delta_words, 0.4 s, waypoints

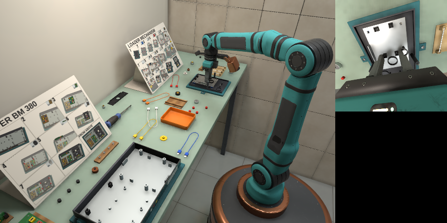R 234 719 1305, 0 100 0, 45 0 89, 41. Base. Camera 1613, 0 59 81, 100 0 0

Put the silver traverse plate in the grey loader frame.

R right 0 open 15
